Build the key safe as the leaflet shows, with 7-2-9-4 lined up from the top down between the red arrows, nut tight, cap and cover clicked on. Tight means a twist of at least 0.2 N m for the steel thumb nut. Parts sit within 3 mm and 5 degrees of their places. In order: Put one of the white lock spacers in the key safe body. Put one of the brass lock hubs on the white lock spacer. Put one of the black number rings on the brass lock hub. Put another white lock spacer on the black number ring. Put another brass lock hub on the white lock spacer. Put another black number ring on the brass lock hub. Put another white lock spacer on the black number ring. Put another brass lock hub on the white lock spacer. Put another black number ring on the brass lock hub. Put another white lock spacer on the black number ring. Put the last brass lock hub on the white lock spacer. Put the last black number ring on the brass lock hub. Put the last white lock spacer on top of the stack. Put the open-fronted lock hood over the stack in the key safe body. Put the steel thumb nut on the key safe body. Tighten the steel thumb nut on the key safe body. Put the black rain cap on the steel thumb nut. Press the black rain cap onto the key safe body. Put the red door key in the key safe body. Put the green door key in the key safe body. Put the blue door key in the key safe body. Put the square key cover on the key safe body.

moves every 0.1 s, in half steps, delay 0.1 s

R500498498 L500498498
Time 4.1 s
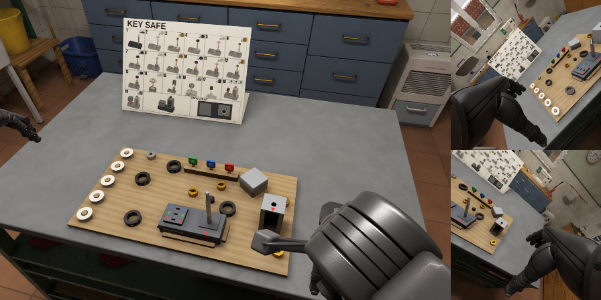C543 R531597305500600500538500593081t513490603i518589604m503590605r489590602l476588586e557554215 L409590345500600500463500407081t513510603i518411604m503410605r489410602l476412586e336540282

B503499502
B512497506
B525495511
B536493516
B545492520
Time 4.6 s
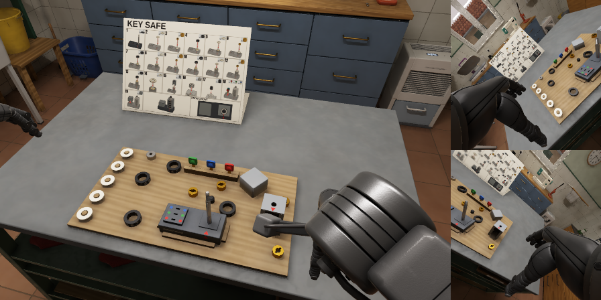C543 R533597315500600500535500594081t513490603i518589604m503590605r489590602l476588586e562554227 L409590352500600500465500406081t513510603i518411604m503410605r489410602l476412586e340540287

R503504505 B550491522
B553490523
B552490523
B547491522
B539493518
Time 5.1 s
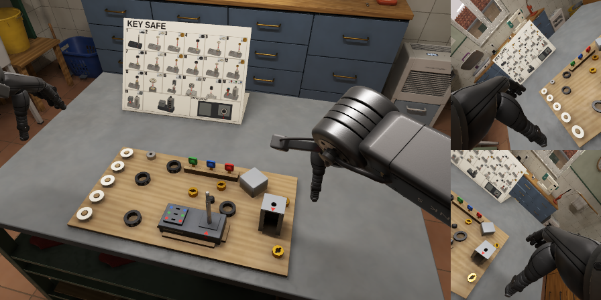C543 R538598347500600500527500596081t513490603i518589604m503590605r489590602l476588586e574554260 L412590374500600500473500404081t513510603i518411604m503410605r489410602l476412586e347540302

B530494514
B518497508
hold
hold
hold
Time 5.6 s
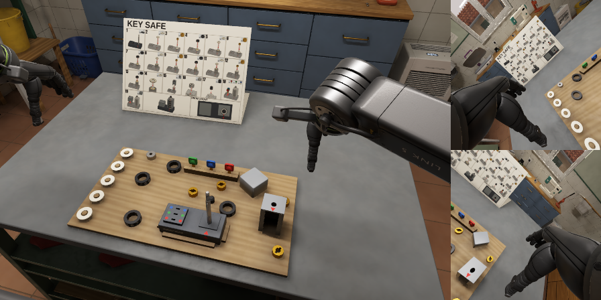C543 R539597357500600500524500597081t513490603i518589604m503590605r489590602l476588586e577554271 L412590380500600500476500403081t513510603i518411604m503410605r489410602l476412586e348540307

hold
hold
hold
hold
hold
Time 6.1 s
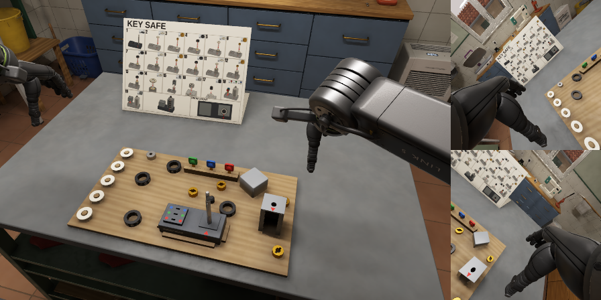C543 R539597357500600500524500597081t513490603i518589604m503590605r489590602l476588586e577554271 L412590380500600500476500403081t513510603i518411604m503410605r489410602l476412586e349540307

hold
R498500496500500502500
R492504497499502508500
R481506494496504519500
R469508489493508531500e500502500
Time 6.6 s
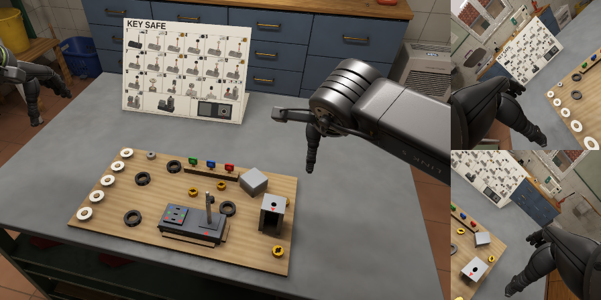C543 R537598356496600499525502597081t513490603i518589604m503590605r489590602l476588586e577555271 L412590380500600500476500403081t513510603i518411604m503410605r489410602l476412586e349540307

R454508484490512545500e502502498
R440506482488516559500e502502496
R428500481483522572500e504506496
R420490480478530585500e504508496
R414474482473536597500e505510493
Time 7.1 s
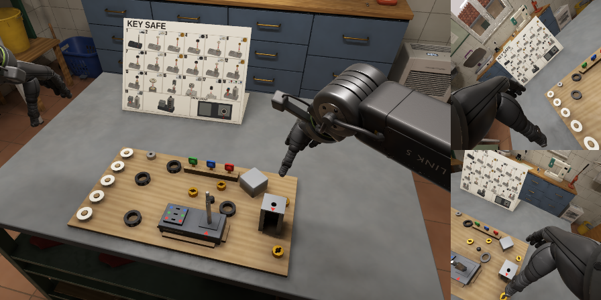C543 R523599353454589493532524592081t513490603i518589604m503590605r489590602l476588586e577555270 L412590380500600500476500403081t513510603i518411604m503410605r489410602l476412586e349540307

R414456486466544608500e507510491
R419438494459552619500e507512491
R432420505452560625500e507512489
R452404519443566632500e507514489
R477394534435572639500e507516489
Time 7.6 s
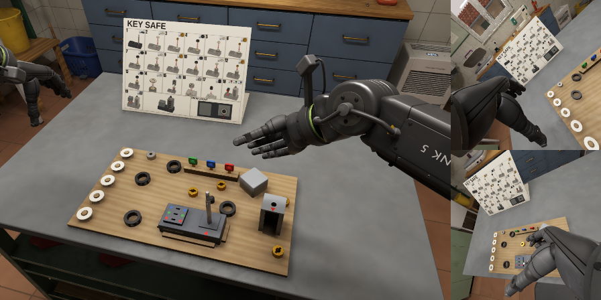C543 R505584353403524505521573565081t513490603i518589604m503590605r489590602l476588586e579557268 L412590380500600500476500403081t513510603i518411604m503410605r489410602l476412586e349540307

R509394549426576644500e507516489
R542404562418580649500e509518485
R575422571410580650500e509518485
R602448576404580652500e509518485
R624482572399580655500e509518485
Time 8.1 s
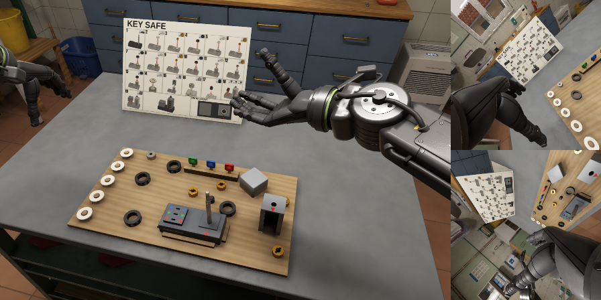C543 R515563368442453566452586518081t513490603i518589604m503590605r489590602l476588586e580560265 L412590380500600500476500403081t513510603i518411604m503410605r489410602l476412586e349540307

R633520561397578655500e508518483
R633556545394576653500
R623586526392572649500
R605606504394568645500
R583616484395566641500
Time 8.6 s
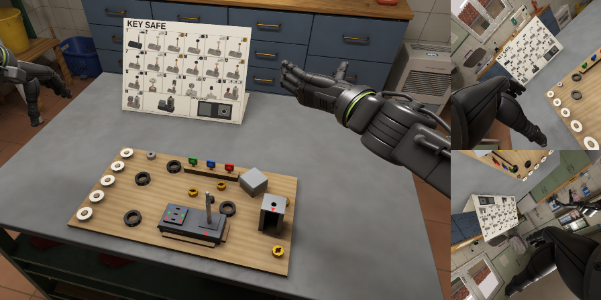C543 R542573379519496598403517519081t513490603i518589604m503590605r489590602l476588586e581563262 L412590380500600500476500403081t513510603i518411604m503410605r489410602l476412586e349540307

R559620464399564635500e505516489
R537616452402562626500
R522606442405558614500
R512588439410554603500
R504568435414548591500
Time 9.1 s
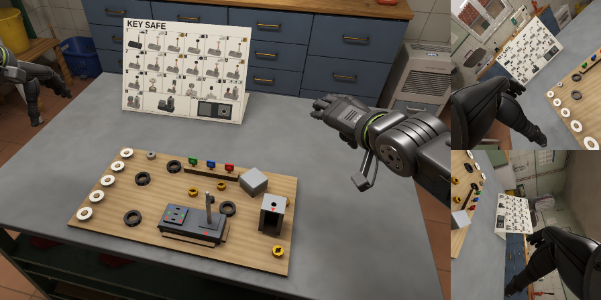C543 R553602368514585550441466574081t513490603i518589604m503590605r489590602l476588586e583567259 L412590380500600500476500403081t513510603i518411604m503410605r489410602l476412586e349540307

R498550438419542580500
R490532441429534571500
R487518447438528560500
R486506455449520549500
R486500463460514538500
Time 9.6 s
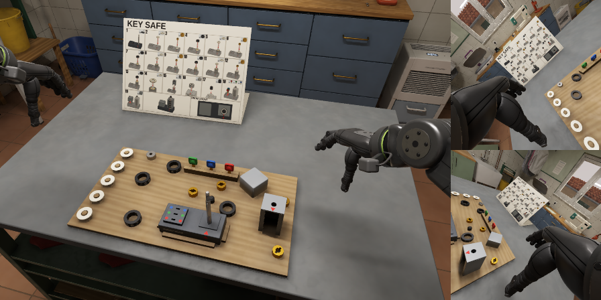C543 R550610355473596503476490596081t513490603i518589604m503590605r489590602l476588586e583568258 L412590380500600500476500403081t513510603i518411604m503410605r489410602l476412586e349540307

R487496473471510527500
R492496483482506518500
R495496490
hold
hold
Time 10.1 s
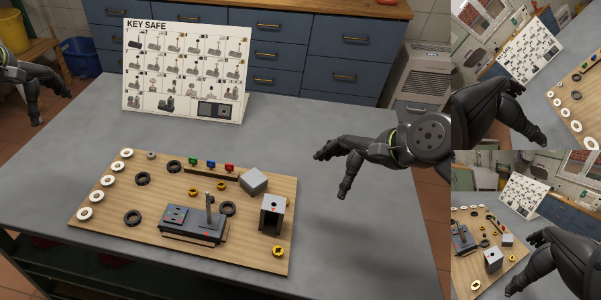C543 R548609351460591492481500598081t513490603i518589604m503590605r489590602l476588586e583568258 L412590380500600500476500403081t513510603i518411604m503410605r489410602l476412586e349540307

hold
hold
hold
hold
R498498496
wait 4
L498498498
L488498499500498500500
L474496501500496498500e493504491
Re498492502 L454496503498492496500e484508479
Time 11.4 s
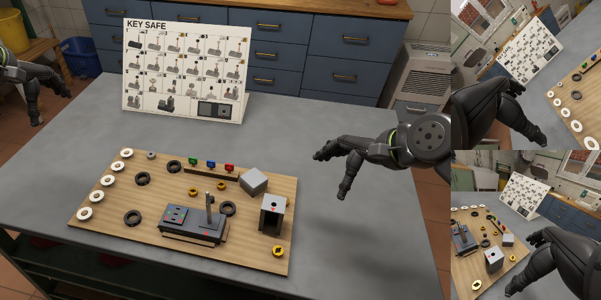C543 R548609351460591492481500598081t513490603i518589604m503590605r489590602l476588586e583568258 L411590380500600500476500403081t513510603i518411604m503410605r489410602l476412586e348540307

L434496502495488494500e477512470
L418498500493486493500e468520463
L403502497493484489500e464528457
L397508494490484485500e459538454
L395518490488484481500e459546454
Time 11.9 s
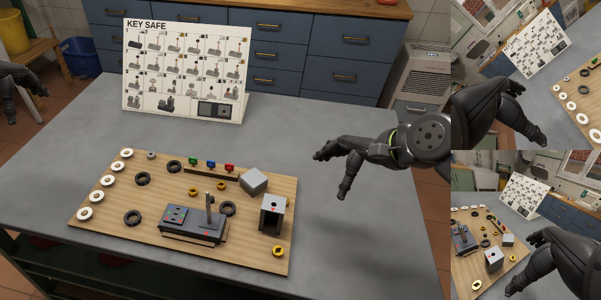C543 R548609351460591492481500598081t513490603i518589604m503590605r489590602l476588586e583567258 L396590380506600496485497401081t513510603i518411604m503410605r489410602l476412586e341546298

L400530486488488475500e459558456
L412542483485492471500e460570462
L430554483485498467500e465580473
L454564484485506465500e473586489
L481570490486514463500e480592504
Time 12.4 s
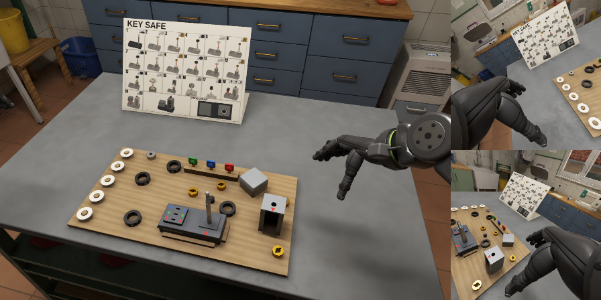C543 R548609351460591492481500598081t513490603i518589604m503590605r489590602l476588586e583567258 L378598378527596488490490401081t513510603i518411604m503410605r489410602l476412586e333560291

L510570495488522461500e488592519
L536566502490530463500e496590539
L559560508492536465500
L578548512495542470500
Re498500502 L588536515499544474500e525550572
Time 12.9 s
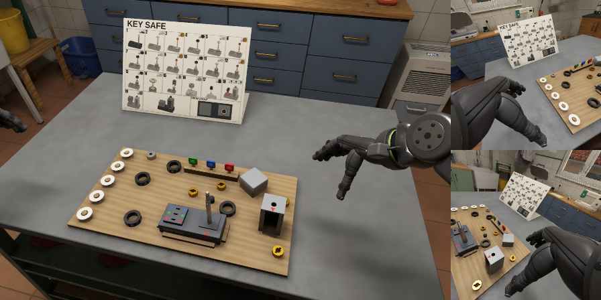C543 R548609351460591492481500598081t513490603i518589604m503590605r489590602l476588586e583568258 L383611378548584473468488406081t513510603i518411604m503410605r489410602l476412586e333578298

Re498500502 L592522515502544480500e532530575
L590508517507544485500e534508577
Re498500502 L582498516507542491500e537494575
L572490515510538497500e537482569
Re498492502 L562484514512534499500e536470559
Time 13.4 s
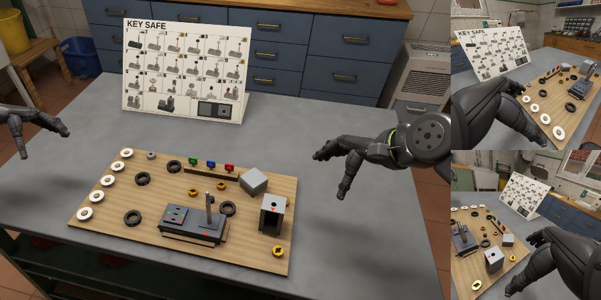C543 R548609351460591492481500598081t513490603i518589604m503590605r489590602l476588586e583567258 L400615381548578460441494419081t513510603i518411604m503410605r489410602l476412586e338582310

L549480511512530503500e535464549
Re500504502 L537478510513526505500e530460541
L525476510511520505500e527462533
L517478510511516505500e522464524
L511482507509512505500e518472518
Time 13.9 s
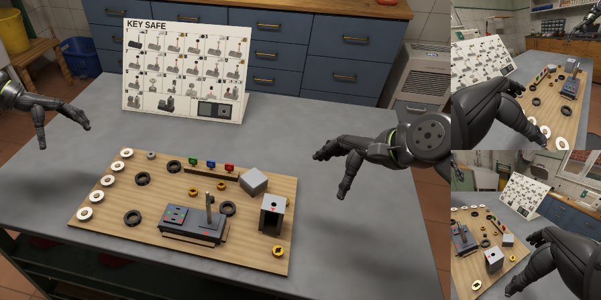C543 R548609351460591492481500598081t513490603i518589604m503590605r489590602l476588586e583568258 L410611384537583457424500435081t513510603i518411604m503410605r489410602l476412586e346573321

L507486505506508503500e513480513
Le509488509
L502496500502502502500
L500498498
hold
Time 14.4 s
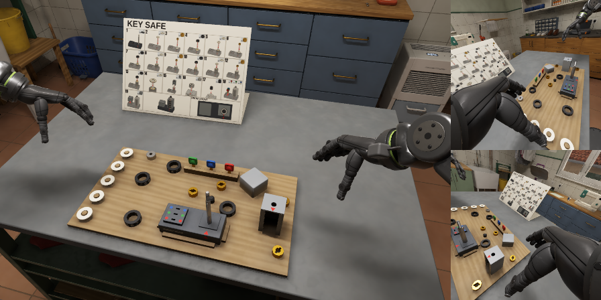C543 R548609351460591492481500598081t513490603i518589604m503590605r489590602l476588586e583568258 L411609385533585458421500439081t513510603i518411604m503410605r489410602l476412586e347571323

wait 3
L500496496
hold
hold
L500498496
hold
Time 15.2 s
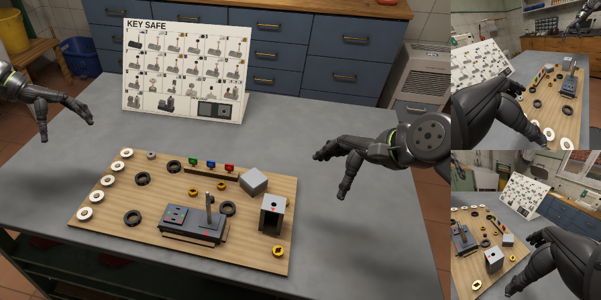C543 R548609351460591492481500598081t513490603i518589604m503590605r489590602l476588586e583568258 L411609385532585458421500439081t513510603i518411604m503410605r489410602l476412586e347571323

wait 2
Ri499500500m500496500r500499500
Ri498500500m500476497r500485501l500495502
Ri496500500m501455480r500459492l503472506
Ri496500500m501454466r502447467l506450491
Rm501471462r502459457l506451467
Rr502483465l502471460
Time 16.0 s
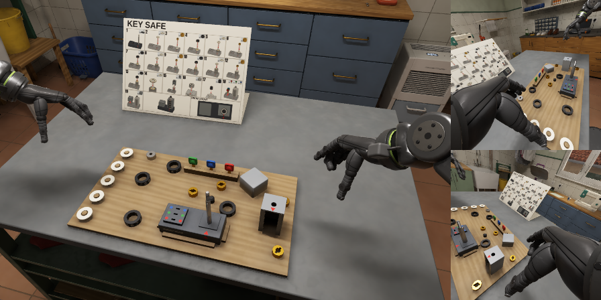C543 R548609351460591492481500598063t513490603i514589604m504542581r490541584l481549587e583568258 L411609385532585458421500439081t513510603i518411604m503410605r489410602l476412586e347571322

Rl501493474
Rm501499496r501499494l501501490
Rr500500496l501501497
Li499500500m500504500r500501500
Rr500501498 Li498500500m500524497r500515501l500505502
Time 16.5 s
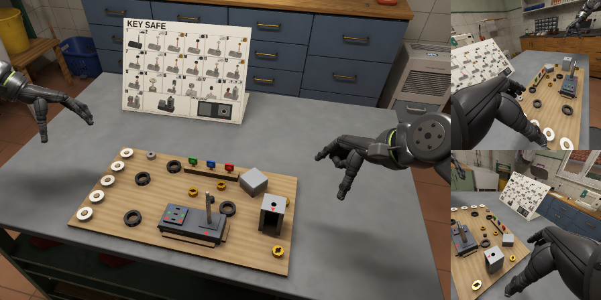C543 R548609351460591492481500598060t513489603i513588604m505536563r492533557l482532551e583568258 L411609385532585458421500439081t513510603i518411604m503411605r489410602l476412586e347571322

Rl500500499 Li496500500m501545480r500540492l502528506
Li496500500m501546466r502553468l506550491
Lm501529462r502540454l506549467
Ll502528461
Ll501506472
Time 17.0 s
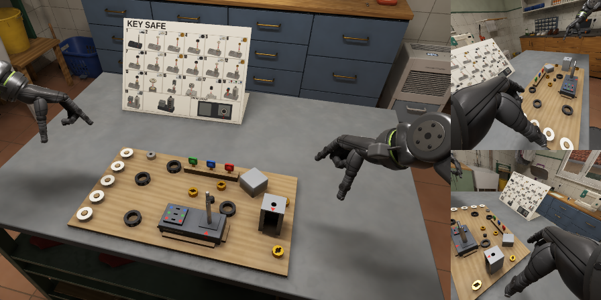C543 R548609351460591492481500598060t513489603i513588604m506536562r492534556l482533550e583568258 L411609385532585458421500439061t513510603i513412604m504462569r491466566l481467569e347571322

Lm501501496l500499490
R500500498t500502501i500498501 L500500498t500498501i500502501r500500498l501500496
R500510498t500507501i500492501 L504516498502502500500t500493501i500508501m500500499l501500498
R500524498t500511501i500488501 L510536499504504502500t500489501i500512501
R500546498t500512501i500488500 L520574502507506505500t500488501i500512500
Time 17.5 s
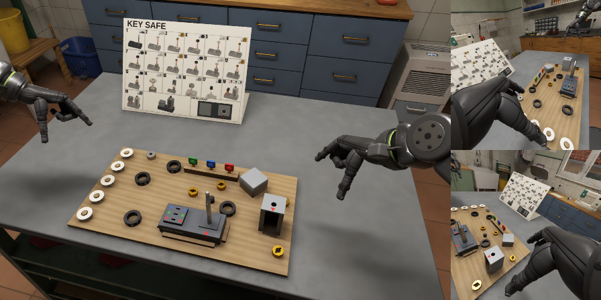C543 R548610351460591492481500598055t513492604i513582606m506536562r492534556l482533550e583568258 L411610385532585459421500439054t513508604i513418606m505464562r491466556l482467550e347571323

R500562498i500489500 L529606505511510509500i500511500
R500566496i500496500 L533630507515512511500i500504500e527528531
R500560496t500504498i500496500 L535638507517512510500t500496498i500504500
R500544496t500502500i500499500 L533628505515510509500t500498500i500501500
R500528498t500507500i500489499m500500499r500500499l500500499 L526608503513508507500t500493500i500511499m500500499r500500499l500500499
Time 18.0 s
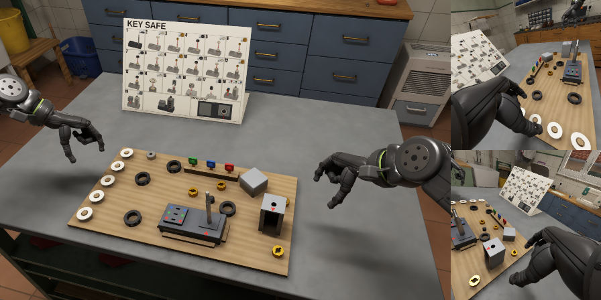C543 R548621351460591492481500598037t513504605i513571606m506536562r492534556l482533550e583571259 L417631386525589463417500445037t513496605i513429606m505463563r491466556l482467550e351576328

Rt499500500i500499500m499500500l500501500 L518576502511506505500t499500500i500501500m501500500r501500500l500500501
Rt500502500l500501500 L512546501t500498500m501500500l500500501
Rt500501500i500501500l500500501 L506522499504502502500i500499500m500500501l500500501
Rt500503500i500502500 Lt500497500i500498500
Rr500500501 Lm499500500r499500500
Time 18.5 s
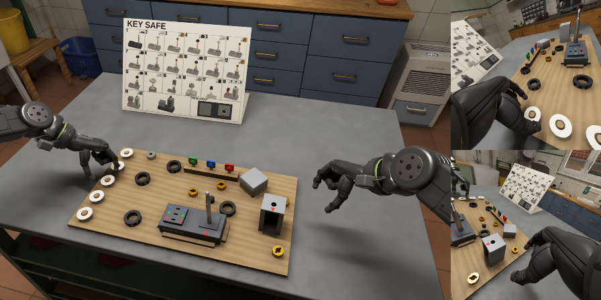C543 R548625351460591492481500598031t513508605i513567605m505536562r492534555l482533550e583572259 L421647387520592468414500448032t513492605i513433605m506463563r492466556l482467551e355582332

Rm501500500
hold
Ll500500499
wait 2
L498504498
L498510498
L498520496
L498526496
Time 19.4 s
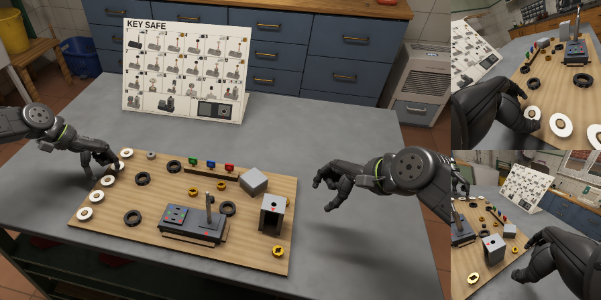C543 R548625351460591492481500598030t513510605i513569605m506536562r492534556l482533550e583572259 L420649387520593468414500448030t513490605i513431605m505463563r491467556l482467550e356583332

L498528496
L498528498e511510509
L500520498
L500512498
hold
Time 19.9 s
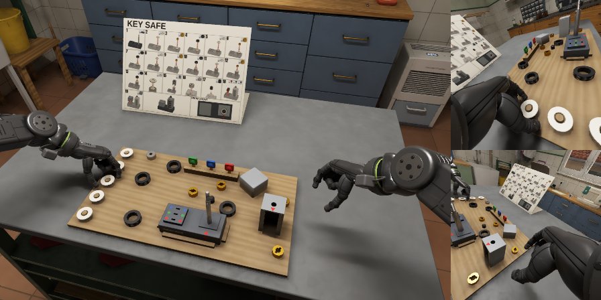C543 R548625351460591492481500598030t513510605i513569605m506536562r492534556l482533550e583572259 L420654387520592468414500448030t513490605i513431605m505463563r491467556l482467550e357584333

L500504498
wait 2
Lt499500499
hold
L500500496
L500496496t498499500
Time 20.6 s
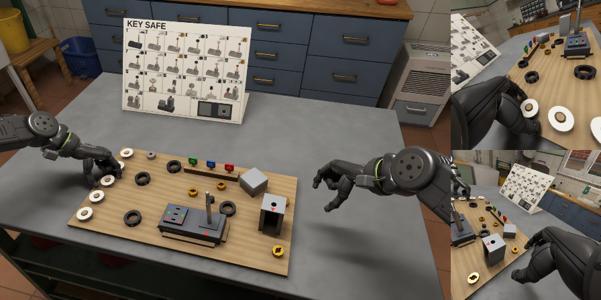C543 R548625351460591492481500598030t513510605i513569605m506536562r492534556l482533550e583572259 L420654388520593468414500448031t513491604i513431605m505463563r491467556l482467550e357584333

L500492498
hold
hold
Lt501500500
hold
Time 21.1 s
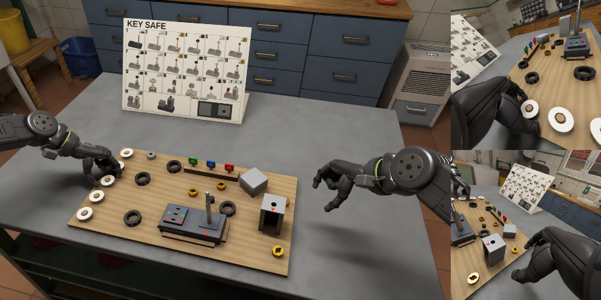C543 R548625351460591492481500598030t513510605i513569605m506536562r492534556l482533550e583572259 L420653387520593468414500448030t512490604i513431605m505463563r491467556l482467550e357584333

hold
Lt500494500i499506500
Lt500489500i500511500
Lt500498500i500504500
Lt501494499i501505499m500500499r500500499
Lt501490498i501509498m501500497r500500497l501500498
Lt501487498i501512498
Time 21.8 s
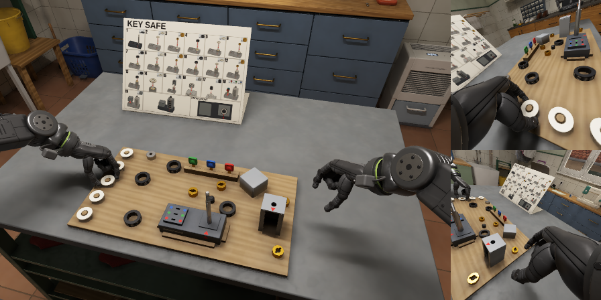C543 R548625351460591492481500598030t513510605i513569605m506536562r492534556l482533550e583572259 L420653387520593468414500448021t513484604i513437605m505464562r491467555l482467550e357584333

L500496498m500500497
L500494498i501511498m500500497r500500498l501500498
L500488498r500500498
L500484498m500500497r500500498l500500498
L502478496
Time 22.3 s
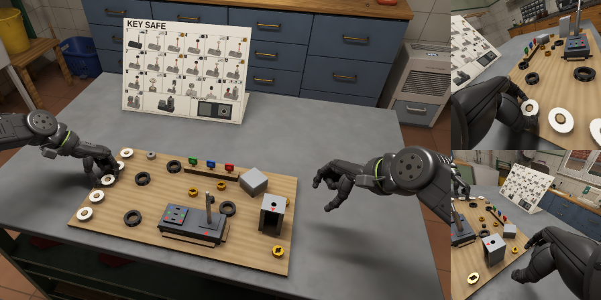C543 R548625351460591492481500598030t513510605i513569605m506536562r492534556l482533550e583572259 L420652388520593468414500448018t513482604i513439605m505463557r492467552l483467547e356583332

L505476493500498500500t500489498m500500497r500500498l500500498
L521468486500492500500
L544458474500484500500
L572448457500476500500t501489498m500499498r500499498l500499499e495452494
L599440442500468500500e504436500
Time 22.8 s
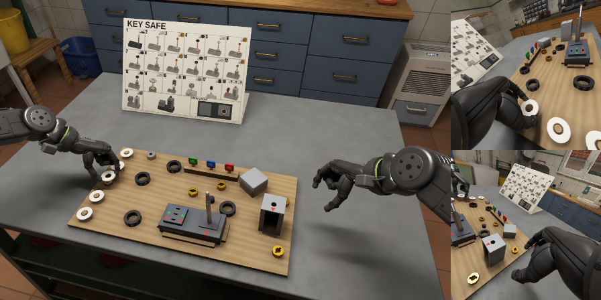C543 R548625351460591492481500598030t513510605i513569605m506536562r492534556l482533550e583572259 L425646385521593469417500444018t512482604i513439605m505463554r492467549l482467545e354579331

L616436432500462500500e517436508
L623434428500460500500e528446515
L627434427500458498500r500499499l500499499e539462524
L629434427500458498500e550470533
L630434429500456496500e564478542
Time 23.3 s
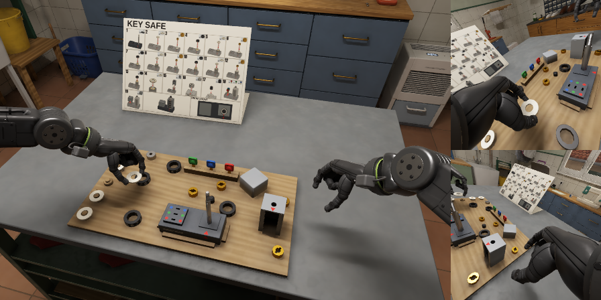C543 R548625351460591492481500598030t513510605i513569605m506536562r492534556l482533550e583572259 L447635373527593475433499426018t512481604i513439605m505462553r492466548l482466544e358568333

L630434429500456496500e587478550
L628436431502456496500e606472552
L624440432502458496500r500499500e627470550
L612452437502462498500e631470541
L595468444500468498500e622474530
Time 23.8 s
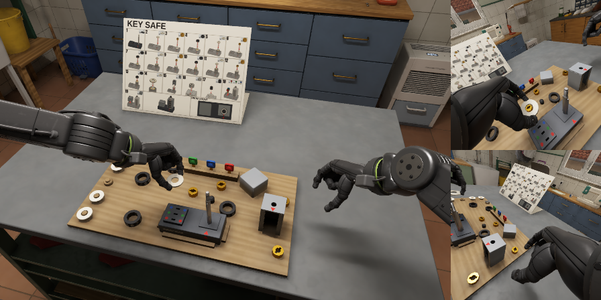C543 R548625351460591492481500598030t513510605i513569605m506536562r492534556l482533550e583572259 L477620358534593486462500408018t512481604i513439605m505462553r492465547l482465543e381561344

L570484459500476498500e596486521
L542496474500484498500
L519502486
hold
L500502496
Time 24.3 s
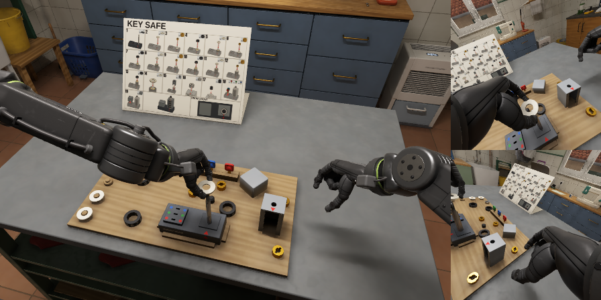C543 R548625351460591492481500598030t513510605i513569605m506536562r492534556l482533550e583572259 L489618351536593491475500403018t512481604i513439605m505462553r492464547l482465543e395559347

hold
hold
hold
hold
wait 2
L496498498
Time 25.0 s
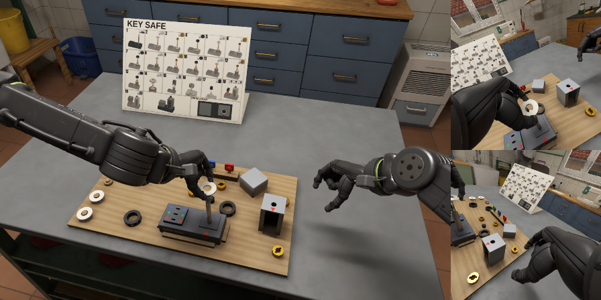C543 R548625351460591492481500598030t513510605i513569605m506536562r492534556l482533550e583572259 L489618351537593491475500403018t512481604i513439605m505462553r492464547l482465543e395560347

hold
L496498500
hold
L496498498500498500500
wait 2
L498504498
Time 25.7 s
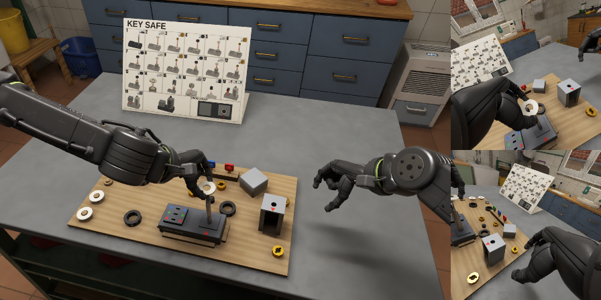C543 R548625351460591492481500598030t513510605i513569605m506536562r492534556l482533550e583572259 L489618351537593491476500403018t512481604i513439605m505462553r492464547l482465543e395559347

L498510498
L498522496498500500500
L498532496
L498538496
L498538498
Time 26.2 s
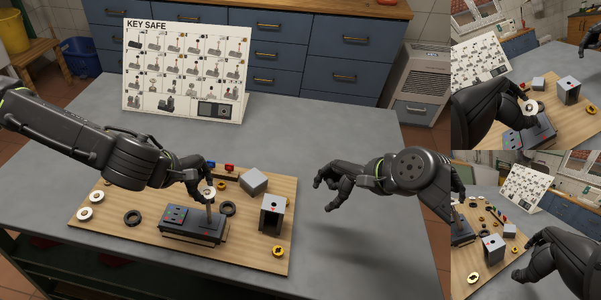C543 R548625351460591492481500598030t513510605i513569605m506536562r492534556l482533550e583572259 L489623351536593490476499403018t512481604i513439605m505462553r492464547l482465543e395563348

L498532498
L496526498
L496528498
L498534498e508518503
L498550498
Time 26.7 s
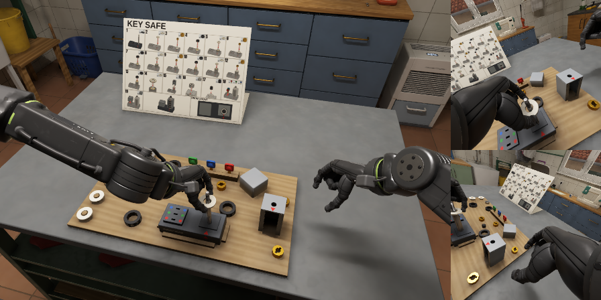C543 R548625351460591492481500598030t513510605i513569605m506536562r492534556l482533550e583572259 L489629351536593490476499403018t512481604i513439605m505462553r492464547l482465543e396567349

L498564498
L498570498
L498566498
L498550498e510534503
L498534498
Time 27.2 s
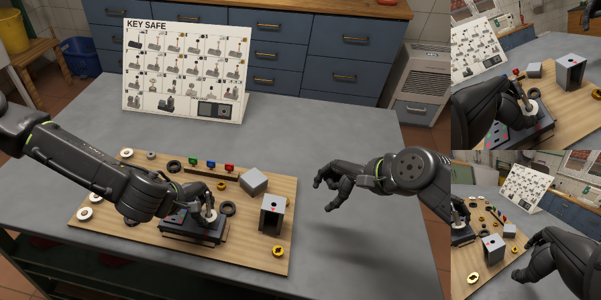C543 R548625351460591492481500598030t513510605i513569605m506536562r492534556l482533550e583572259 L489643351536593490476499403018t512481604i513439605m505462553r492464547l482465543e398576350

hold
hold
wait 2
Lt501494499i501506499
Lt501500500i500501500
Lt500501500i500499500
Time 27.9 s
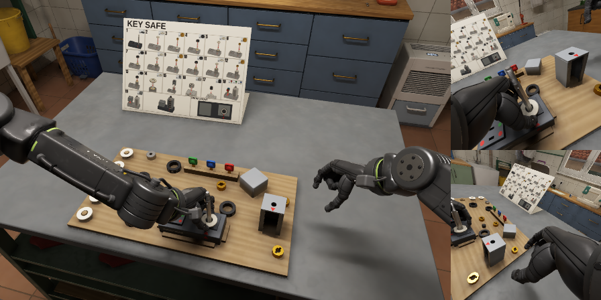C543 R548625351460591492481500598030t513510605i513569605m506536562r492534556l482533550e583572259 L489645351536593490476499403019t513482604i513439605m505462553r492464547l482465543e399578350

Lt500502500i500498500
Lt499502500i500498500
Lt500503500i500497500
Lt500505500i500496500m500501504r500500501l500500501
Lt500504500i500497500m500500505r500502505l501502505
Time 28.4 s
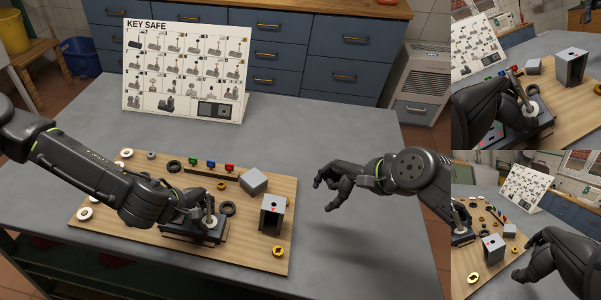C543 R548625351460591492481500598030t513510605i513569605m506536562r492534556l482533550e583572259 L489645351536593490476499403025t512486604i513435605m505463553r492464547l482465543e399578350

Lm500500505l500501504
Lm500500505r500501503l500501502
Lm500500504r500500502l500500501
Lm500501504r500500502l500500501
L498492498l500500502
